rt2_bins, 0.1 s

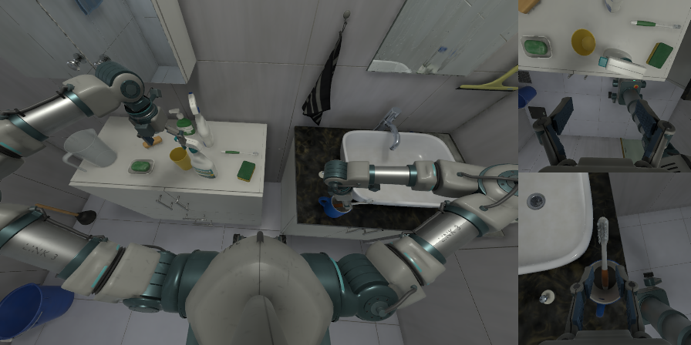R 292 -340 977, -11 -53 -84, -99 17 2, 36. L 417 308 1160, 0 0 -100, 0 -100 0, 96. Base. Camera 79 1 1625, 45 1 -89, 2 -100 0

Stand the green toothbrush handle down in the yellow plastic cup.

0 129 132 136 128 128 128 159 128 128 128 128 128 128 0 128 128 128
